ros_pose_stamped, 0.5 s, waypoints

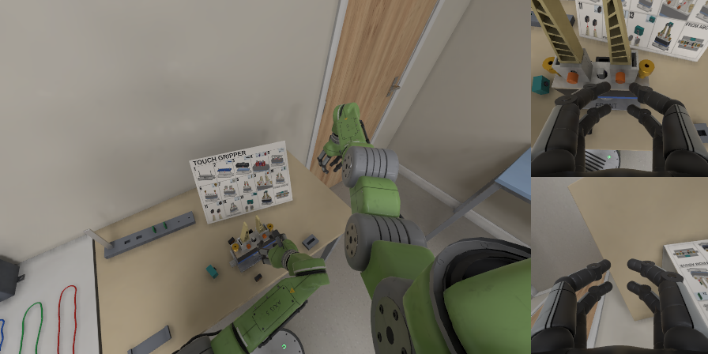R 663 -422 202, 0 0 -100, -1 100 0, 22, tips 18 -19 146, 18 19 147, -18 19 146, -18 -19 146. L 412 -95 120, 67 26 -69, 36 -93 0, 24, tips 18 20 147, 18 -20 147, -18 -20 146, -18 20 146. Base. Camera 112 -19 822, 66 -14 -74, -21 -98 0
right_pose: {position: {x: 0.6628, y: -0.4217, z: 0.2016}, orientation: {x: -0.003, y: 1.000, z: -0.002, w: 0.001}}
right_gripper: {position: 0.0219}
right_thumb: {thumb_x: 0.0184, thumb_y: -0.0191, thumb_z: 0.1465}
right_index: {index_x: 0.0184, index_y: 0.0188, index_z: 0.1467}
right_middle: {middle_x: -0.0184, middle_y: 0.0187, middle_z: 0.1462}
right_ring: {ring_x: -0.0184, ring_y: -0.0188, ring_z: 0.1462}
left_pose: {position: {x: 0.4119, y: -0.0951, z: 0.1199}, orientation: {x: -0.905, y: -0.166, z: -0.384, w: 0.073}}
left_gripper: {position: 0.0244}
left_thumb: {thumb_x: 0.0184, thumb_y: 0.0202, thumb_z: 0.1471}
left_index: {index_x: 0.0184, index_y: -0.0202, index_z: 0.1470}
left_middle: {middle_x: -0.0184, middle_y: -0.0197, middle_z: 0.1465}
left_ring: {ring_x: -0.0184, ring_y: 0.0197, ring_z: 0.1465}
base: {forward: 0.0000, left: 0.0000, turn_left: 0.000}

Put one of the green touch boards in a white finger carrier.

right_pose: {position: {x: 0.6623, y: -0.4215, z: 0.2020}, orientation: {x: -0.003, y: 1.000, z: -0.002, w: 0.002}}
right_gripper: {position: 0.0218}
right_index: {index_x: 0.0184, index_y: 0.0193, index_z: 0.1466}
right_middle: {middle_x: -0.0184, middle_y: 0.0188, middle_z: 0.1461}
right_ring: {ring_x: -0.0184, ring_y: -0.0189, ring_z: 0.1461}
left_pose: {position: {x: 0.3815, y: -0.0524, z: 0.1222}, orientation: {x: -0.905, y: -0.167, z: -0.384, w: 0.074}}
left_gripper: {position: 0.0040}
left_thumb: {thumb_x: 0.0184, thumb_y: 0.0093, thumb_z: 0.1465}
left_index: {index_x: 0.0184, index_y: -0.0098, index_z: 0.1466}
left_middle: {middle_x: -0.0184, middle_y: -0.0104, middle_z: 0.1465}
left_ring: {ring_x: -0.0184, ring_y: 0.0104, ring_z: 0.1465}
base: {forward: -0.0001, left: 0.0000, turn_left: 0.000}
